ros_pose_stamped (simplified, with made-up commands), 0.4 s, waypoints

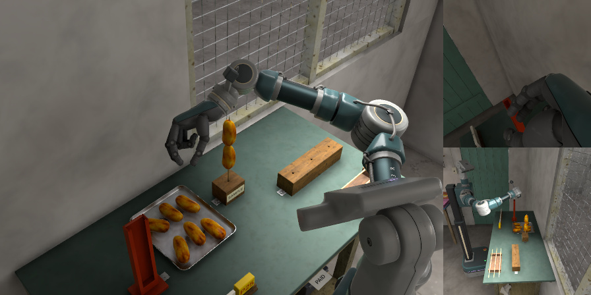R 522 -166 1240, -40 66 -63, 85 52 0, 15, tips 15 32 124, 23 61 125, 6 61 125, -10 41 66, -21 39 60. Base. Camera 20 372 1930, 45 -59 -67, -80 -60 0
pose: {position: {x: 0.5217, y: -0.1664, z: 1.2398}, orientation: {x: -0.442, y: -0.788, z: -0.212, w: 0.372}}
gripper: {position: 0.0146}
thumb: {thumb_x: 0.0154, thumb_y: 0.0317, thumb_z: 0.1240}
index: {index_x: 0.0234, index_y: 0.0612, index_z: 0.1247}
middle: {middle_x: 0.0060, middle_y: 0.0615, middle_z: 0.1247}
ring: {ring_x: -0.0100, ring_y: 0.0407, ring_z: 0.0659}
little: {little_x: -0.0214, little_y: 0.0392, little_z: 0.0595}
base: {forward: 0.0000, left: 0.0000, turn_left: 0.000}

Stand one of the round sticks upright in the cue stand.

pose: {position: {x: 0.4782, y: -0.3115, z: 1.2008}, orientation: {x: -0.368, y: -0.763, z: -0.362, w: 0.388}}
gripper: {position: 0.0167}
thumb: {thumb_x: 0.0152, thumb_y: 0.0308, thumb_z: 0.1239}
index: {index_x: 0.0232, index_y: 0.0625, index_z: 0.1250}
middle: {middle_x: 0.0060, middle_y: 0.0626, middle_z: 0.1250}
ring: {ring_x: -0.0100, ring_y: 0.0411, ring_z: 0.0660}
little: {little_x: -0.0206, little_y: 0.0395, little_z: 0.0601}
base: {forward: 0.0000, left: -0.0001, turn_left: 0.000}
